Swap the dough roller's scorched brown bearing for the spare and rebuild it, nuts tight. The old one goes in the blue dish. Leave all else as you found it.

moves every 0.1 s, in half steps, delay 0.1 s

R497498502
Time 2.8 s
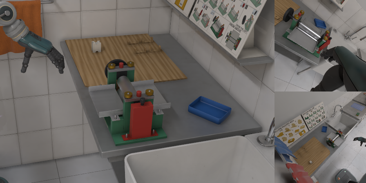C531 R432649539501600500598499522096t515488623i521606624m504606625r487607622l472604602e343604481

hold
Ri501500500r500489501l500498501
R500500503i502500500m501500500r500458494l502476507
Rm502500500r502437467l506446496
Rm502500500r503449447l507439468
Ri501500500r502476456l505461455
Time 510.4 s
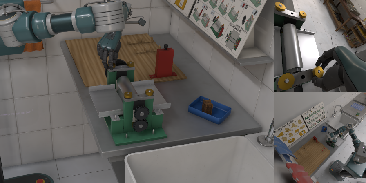C531 R487676605500600500460500408025t515525625i524565625m506565626r491540565l478539560e483608553

Rt500507499i500498499m500498499
Rt502519496i499495498m500494497r500500498l500500498
Rt503528491i498490496m500490494r500500497l501500497
Rt503529490i498488496m500487494
R497498500500514500500t502528490i498487495m499486494r500500497l501501497
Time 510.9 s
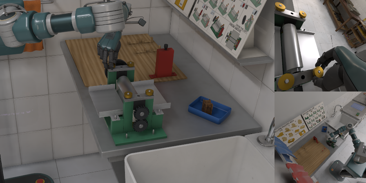C531 R487676605500600500460500408021t515527624i524563625m506563625r491540564l479539558e483608553

R497498500500538500500m499486494r499500497
R497498500500570500500l500500498e498504484
R496498501500598500500i497488496r500500497l500500498
R497498502499614498500e490510452
R497498502500618500500t504528490r500501497l500501498
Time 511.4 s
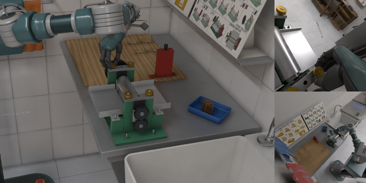C531 R487676605500600500424500435020t514527624i524562625m506563625r490540560l479540554e482609549

R497498502500618500500e478510426
R497498502500618500500
R497498502500618500500r500501499l500501498e460506409
R497498502500618500500e450500407
R498500501500620500500
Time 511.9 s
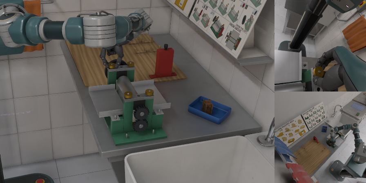C531 R487676605500600500406500533020t515527624i523562625m506563625r490541557l478541552e476612530

R498500501499620498500r499501499e437506409
R498500501499612498500
R498498501500602497500e445494442
R498498501502594499500
R498498501502584499500
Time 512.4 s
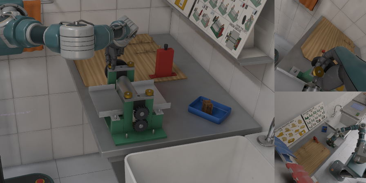C531 R487677605499600499477500597020t515528624i523563625m506563625r490542556l478542551e462611510

R498500501500576500500
R498500501499572498500e484510482
R498500501497574500500e495528486
R498500501498578501500e505538494
R498498501500580500500e516532508
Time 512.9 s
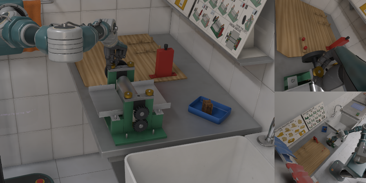C531 R487677605500600500545500589020t515528624i523563625m506563625r489542556l478542551e456612505

R498498501499586498500e532516525
R498500501497592500500
R500500500497600500500
R500500500497610500500t502527491r500501500
R499500498497616500500e571466617
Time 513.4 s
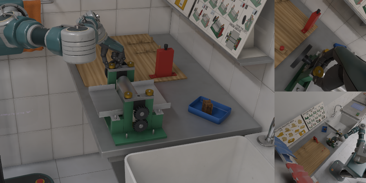C531 R487677605500600500595500532020t516528624i523563625m506563625r489542556l478542551e466614514

R499500498497620500500
R497500500497620500500e546462618
R497500500497620500500e525438617
R496498498497606500500e506430596
R496498498498566501500
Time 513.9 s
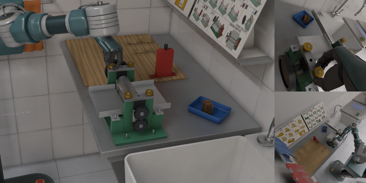C531 R487677605501600501576500435020t514527624i523562625m506563625r490543556l478542551e480604544

hold
hold
R496498501498500501500
hold
hold
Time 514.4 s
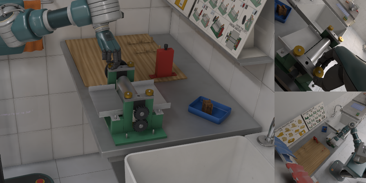C531 R487676605500600500554500416020t515527624i523562625m506563625r490543556l478542551e480599551

R497498500500496500500t502519494i499492497m500491496
R497498500500492500500t500505499i500498499m500498499
R497498500500482500500t500499500i500501500m500501500
R497498500500468500500t500499500i500501500m500502500
R497498500500436500500t499499500i500502500m500502500e487496457
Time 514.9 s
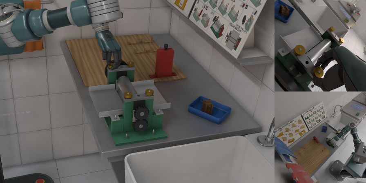C531 R487676605500600500560500420023t515525625i524563625m506564625r490543556l478542551e479599550

R497498500500408500500t499498500i500502500m500503500
R496498501502392499500t499496499i500506500m500506500r500499502l500499501e467508402
R497500502503388500500t500497499r500500504l501497503
R497500502503386500500t500499500i500504500r500499504l500499504e441532376
R497498502502388499500t500501500r500497504l501499503
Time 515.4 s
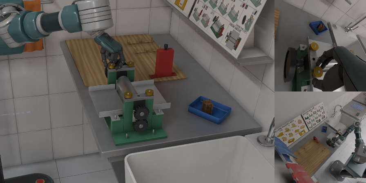C531 R487676605500600500599500483033t515521624i524569625m506570625r490542558l478541552e473601531

R495498504502394499500r500498504l501500506
R496498505502402499500t500501500r500498504
R498498504503410500500t500501500r500500502e448532436
R498500501503418500500r500500502
R498498501503424500500r500500502
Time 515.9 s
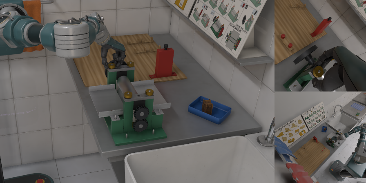C531 R487676604500600499574501567033t515522624i524570625m506571625r490540564l479539559e459610508

R500498503503426500500e489530483
R500498503504424499500e499542488
R498500501503422500500e511544501
R498498501502416499500e524544514
R497498502500406500500
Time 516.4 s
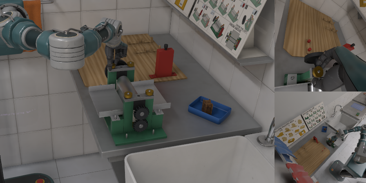C531 R487677604500600500516500599033t515523624i524570625m506571625r490540566l479540559e457617505

R497500502500398500500
R495500504503392500500
R494500502503388500500
R496498501500388500500
R497498500499388498500e556498588
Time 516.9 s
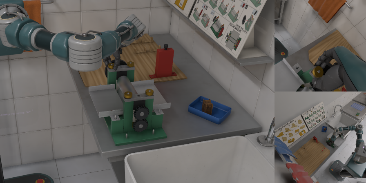C531 R487676605500600501432499574033t515523624i524570625m506571625r490540566l479540559e470622517

R497500500499388498500e549490589
R497500500499386498500e542484589
R497500500499386498500
R498500501499388498500e526478579
R497500500499388498500e516448576
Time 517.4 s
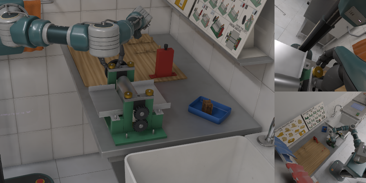C531 R486676605499600501401500483033t515523624i524570625m506571625r490540566l479540559e481620539

R499498498498388497500e506426569
R499498498498388497500e500438556
R499498498499412498500
R497498500499454498500
hold
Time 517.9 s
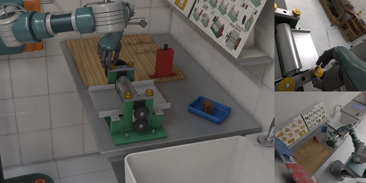C531 R486676605500600500455500411033t515523624i524570625m506571625r490540566l479540559e483608553

R498500501
hold
R497500502500500500500t500504500i500496500m500495500
hold
Rt500504500i500496500m500495500
